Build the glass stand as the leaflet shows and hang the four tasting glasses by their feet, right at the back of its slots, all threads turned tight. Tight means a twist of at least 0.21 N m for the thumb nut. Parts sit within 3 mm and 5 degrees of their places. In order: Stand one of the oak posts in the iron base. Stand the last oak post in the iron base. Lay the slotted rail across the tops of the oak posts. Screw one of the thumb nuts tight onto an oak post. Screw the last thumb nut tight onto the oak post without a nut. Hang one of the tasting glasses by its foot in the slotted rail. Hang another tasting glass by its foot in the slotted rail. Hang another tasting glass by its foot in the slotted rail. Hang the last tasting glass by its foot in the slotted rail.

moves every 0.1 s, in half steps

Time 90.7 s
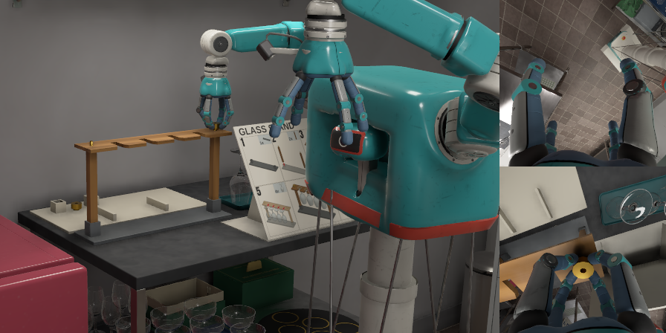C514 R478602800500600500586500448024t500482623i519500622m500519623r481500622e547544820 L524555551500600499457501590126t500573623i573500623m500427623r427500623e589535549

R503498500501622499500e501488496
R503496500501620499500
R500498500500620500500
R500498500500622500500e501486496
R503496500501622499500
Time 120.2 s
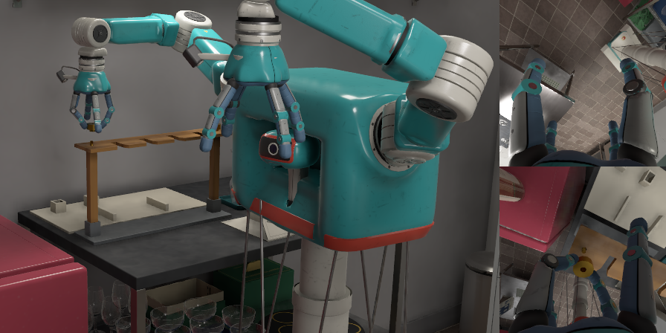C514 R408592740500600500595500532024t500482623i584500618m500520623r416500618e462542787 L500555527501600499448501585126t500573623i573500623m500427623r427500623e564535532

R497504503
R497506503
R498506504
R497506505
R497506505
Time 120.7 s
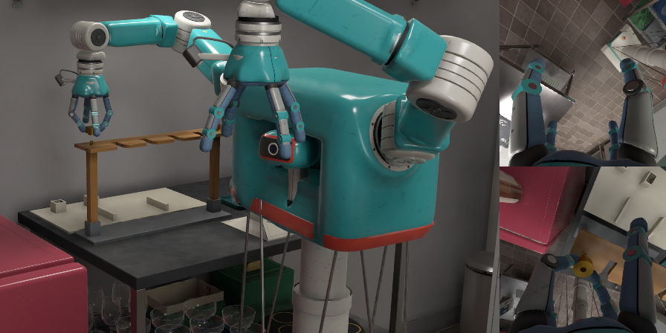C514 R406595741500600500595500532024t500482623i584500618m500520623r416500618e462542787 L500555527501600499448501585126t500573623i573500623m500427623r427500623e564535532

R497506503
R497506503
R497506503
R500506503
R503504500
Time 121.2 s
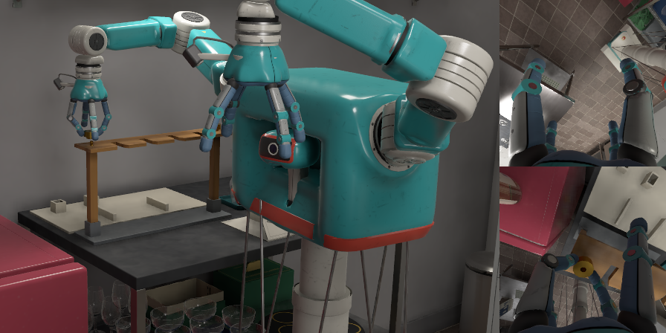C514 R406597741500600500595500532024t500482623i584500618m500520623r416500618e461542787 L500555527501600499448501585126t500573623i573500623m500427623r427500623e564535532

R504504499
R504504499
R506506501
R506506501
R504504499
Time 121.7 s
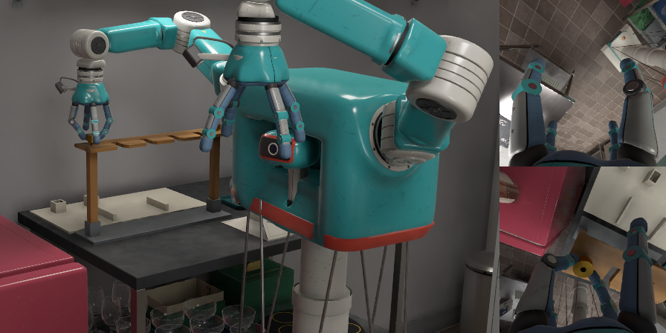C514 R407599741500600500595500532024t500482623i584500618m500520623r416500618e462542787 L500555527501600499448501585126t500573623i573500623m500427623r427500623e564535532

R502506499
R500508500
R500508503
R501508502
R501498502
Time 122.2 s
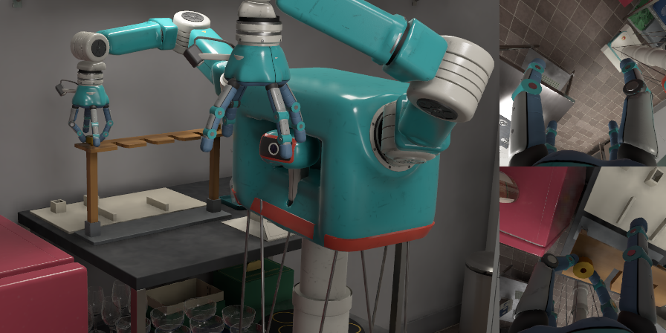C514 R407601741500600500595500532023t500483623i584500618m500520623r416500618e462542787 L500555526500600499448501585126t500573623i573500623m500427623r427500623e564535532

hold
hold
hold
hold
hold
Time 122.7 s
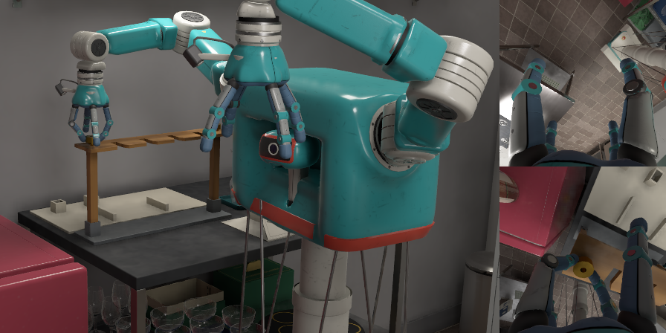C514 R406600741500600500595500532024t500483623i584500618m500520623r416500618e462542787 L500555527501600499448501585126t500573623i573500623m500427623r427500623e564535532

R501500502500508500500
R501500502500548500500
R501500502502590499500t500510496m500485493
R501500502502612499500
R500500500500616500500
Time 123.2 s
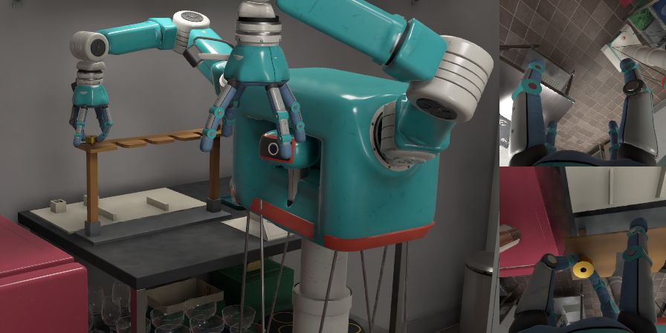C514 R406600741500600500595500468024t500482623i584500618m500520623r416500618e461542787 L500555527501600499448501585126t500573623i573500623m500427623r427500623e564535532

R500500500500618500500m500486494
R501500502500618500500
R502500499500618500500
R502500499502618499500
R500500500502618499500
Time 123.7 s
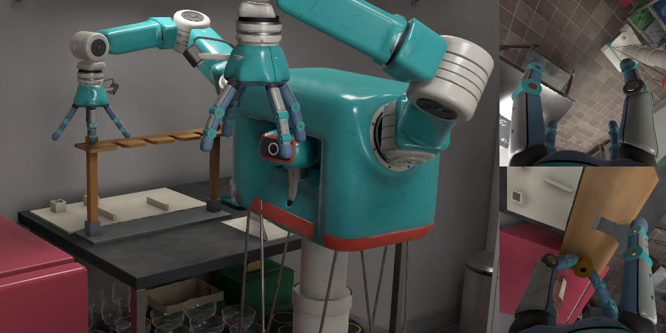C514 R407600741500600500516500401024t500482623i584500618m500520623r416500618e462541787 L500555527500600499448501585126t500573623i573500623m500427623r427500623e564535532

R500500500500616500500
R500500500500618500500
R499500498500618500500
R499500498500618500500
R499500498500618500500
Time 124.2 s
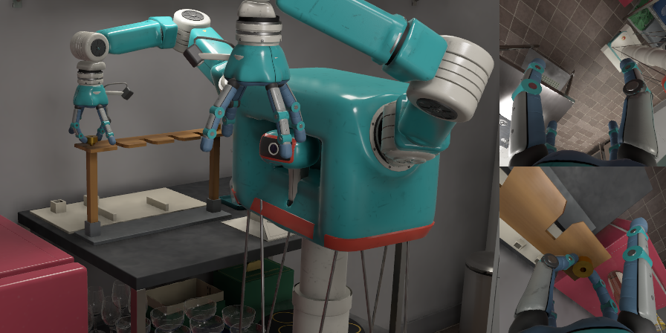C514 R407601741500600500421500439024t500482623i584500618m500520623r416500618e462541787 L500555527500600499448501585126t500573623i573500623m500427623r427500623e564535532

R499500498500616500500
R499500498501616502500
R500500500501618502500
R500500500500618500500e498506501
R500500500500618500500
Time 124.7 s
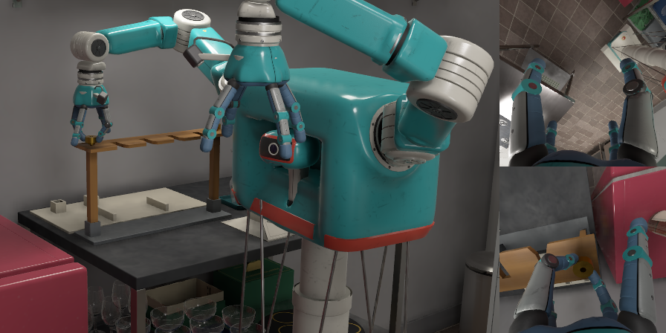C514 R407601741500600500408500540024t500482623i584500618m500520623r416500618e462541787 L500555526501600499448501585126t500573623i573500623m500427623r427500623e564535532

R499500498500618500500
R500500500500618500500
R500500500500616500500
R500500500502618499500
R500500500502618499500
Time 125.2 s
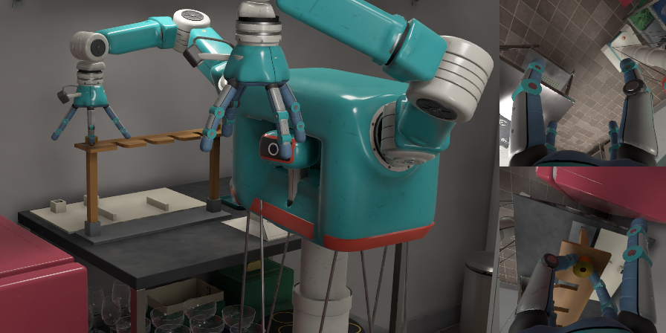C514 R407601741501600500481500598024t500482623i584500618m500520623r416500618e462541787 L500555527500600499448501585126t500573623i573500623m500427623r427500623e564535532

R500500500501618502500
R501500502501610502500
R501500502500568500500
R501500502500526500500
hold
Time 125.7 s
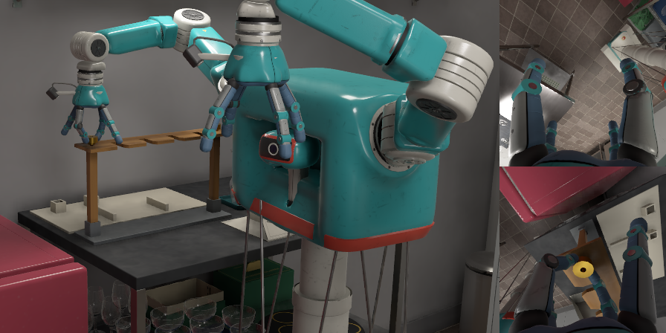C514 R406601741500600500552500586024t500482623i584500618m500520623r416500618e462541787 L500555527501600499448501585126t500573623i573500623m500427623r427500623e564535532

hold
Rt500509496m500487495
Rt500501500i498500501m500496499r501500501
Rt500481505i495500503m500517505r505500503
Rt500458504i492500504m500534505r508500504
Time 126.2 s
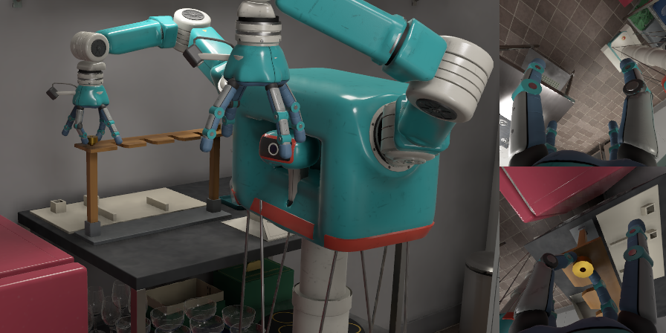C514 R407601741500600500552500585038t500474626i582500620m500526626r418500619e462541787 L500555527501600499448501585126t500573623i573500623m500427623r427500623e564535532

R500500500t500451500i491500504m500545502r509500504
Rt500466497i492500503m500539497r508500503
Rt500480495m500526494
hold
Rt500495498
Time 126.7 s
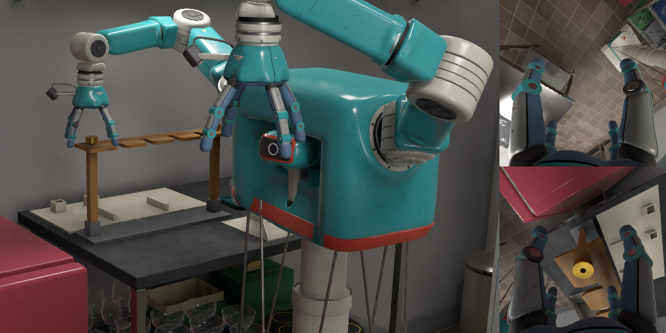C514 R406601741500600500552500585126t500428624i572500623m500571624r428500623e462541787 L500555527501600499448501585126t500573623i573500623m500427623r427500623e564535532

R501498502500492500500t500503499i496500500m500498499r504500500
R501498502500450500500t500511500i488500500m500489500r512500500
R501498502500406500500t500512500m500488500
R500498500500384500500t500510499i490500499m500489499r510500499
R500498500499380498500t500507499i490500499m500490499r510500499
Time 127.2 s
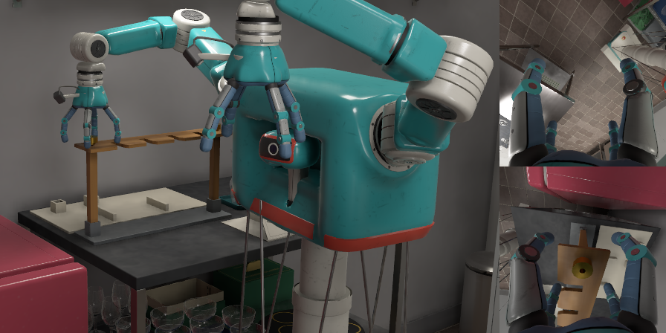C514 R406601741500600501486500599104t500441623i559500623m500558623r441500623e462541787 L500555527501600499448501585126t500573623i573500623m500427623r427500623e564535532

R501498502497380500500t500505500i489500500m500489500r511500500
R503496500498380501500t500505500i488500500m500488500r512500500
R503496500500380500500t500506500i488500500m500488500r512500500
R501498502500380500500t500507500i488500500m500488500r512500500
R500498500497380500500t500508500i488500500m500488500r512500500e498508504
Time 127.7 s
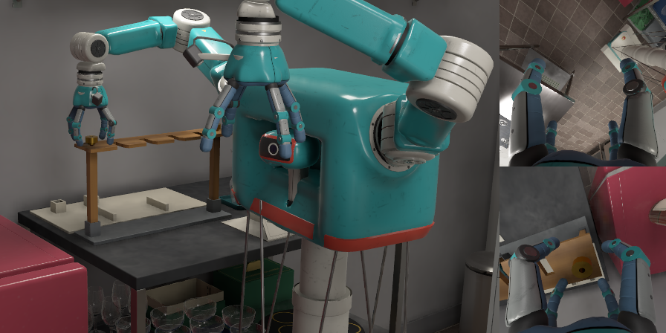C514 R406601741500600500409500542081t500449623i544500623m500544623r456500623e462541787 L500555527501600499448501585126t500573623i573500623m500427623r427500623e564535532

R500498500497380500500t500508500i488500500m500488500r512500500
R500496500498380501500t500509500i488500500m500488500r512500500
R501500502500380500500t500510500i490500500m500493500r511500500
R503498500500380500500t500512500i495500500m500495500r505500500
R501498502500380500500t500512500i496500500m500496500r504500500
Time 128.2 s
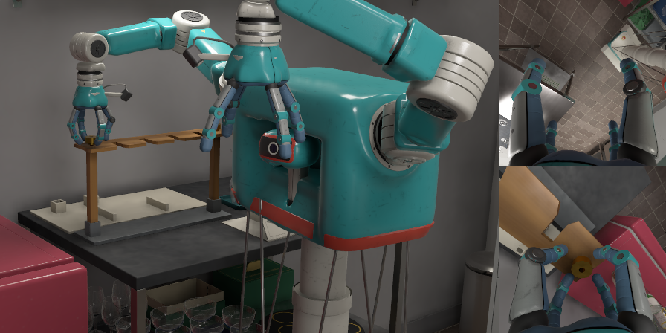C514 R406601741500600500430500428052t500465623i529500623m500530623r471500623e461542787 L500555527501600499448501585126t500573623i573500623m500427623r427500623e564535532

R501496502498380501500t500502499i496500499m500496499r504500499
R500496500498380501500t500504498i490500497m500490497r510500497
R502498499500378500500t500501500i499500500m500499500r501500500
R500498500500378500500t500506499i496500499m500496499r504500499
R501498502499380498500t500508499i494500498m500493498r506500498
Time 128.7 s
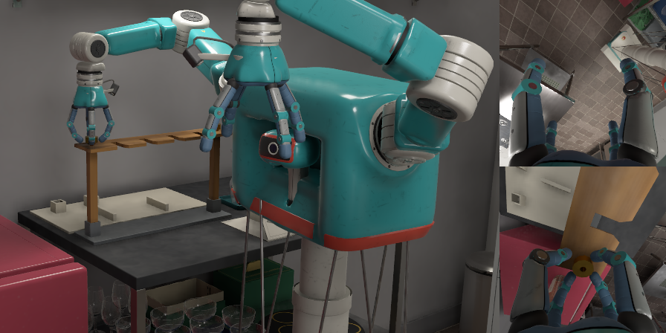C514 R406601741500600500523500403041t500470623i524500622m500524622r476500622e461542787 L500555527501600499448501585126t500573623i573500623m500427623r427500623e564535532

R501498502497380500500t500501501i503500501m500502501r497500501
R503498500498380501500t500501500i499500500m500499500r501500500
R501496502498380501500t500498501i507500502m500507502r493500502
R501498502500380500500i504500501r496500501
R500498500500380500500m500504501
